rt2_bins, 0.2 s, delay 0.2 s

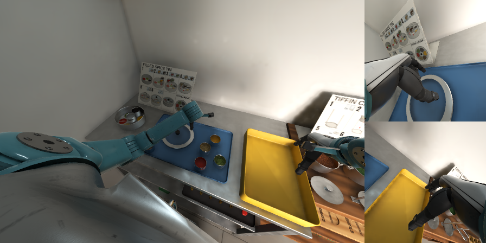R 488 -179 224, 0 0 -100, 100 0 0, 96, tips 15 -12 123, 21 106 124, 4 106 125. L 524 269 101, 11 -2 -99, -64 -77 -5, 47, tips 15 -4 124, 15 -89 126, 6 -44 74. Base. Head 33 46. Camera 109 44 601, 58 38 -72, 54 -84 0

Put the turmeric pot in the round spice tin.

0 128 128 128 128 128 128 0 128 128 128 128 128 128 128 128 128 134 90 127 131 133 105 129 128 128 128 128 128 128 128 128 128 128 128 128 128 128
